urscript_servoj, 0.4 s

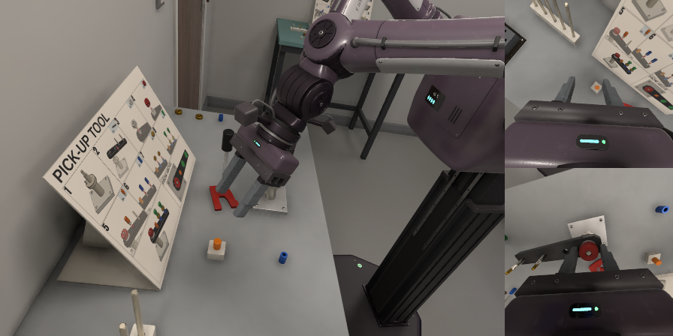R joints 127 -2 -137 94 -40 33 -159, 485 -3 113, 0 0 -100, 27 96 0, 42. L joints 126 26 -129 93 -66 1 -1, 621 208 210, 44 22 -87, 44 -90 0, 52. Torso joints 740. Base. Camera 684 591 584, -18 -77 -62, -98 11 14
servoj([2.2133, -0.0285, -2.3913, 1.6490, -0.6943, 0.5743, -2.7717]) # right
rq_move(157) # right
servoj([2.2007, 0.4552, -2.2495, 1.6264, -1.1533, 0.0161, -0.0238]) # left
rq_move(134) # left
set_torso([0.740])
set_base([0.000, 0.000, 0.0000])

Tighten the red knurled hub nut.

servoj([2.2132, -0.0325, -2.3944, 1.6465, -0.6920, 0.5778, -2.7833]) # right
rq_move(255) # right
set_base([0.000, 0.000, 0.0001])
